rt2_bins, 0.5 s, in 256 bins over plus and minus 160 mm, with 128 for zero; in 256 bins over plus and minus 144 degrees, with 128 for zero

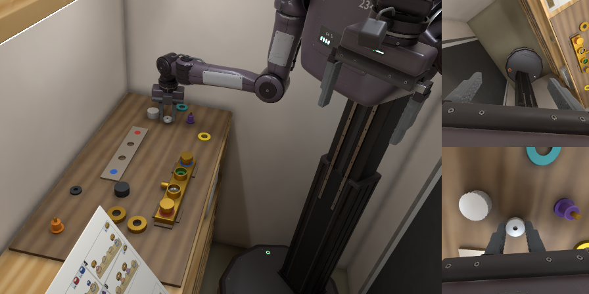R 270 -535 42, 0 0 -100, -85 53 0, 31. L 354 228 532, 0 0 -100, 19 -98 0, 110. Base. Camera 808 488 809, -49 -62 -61, -83 54 11

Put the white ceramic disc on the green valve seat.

0 158 210 156 128 128 136 196 128 129 128 128 128 128 0 128 128 128
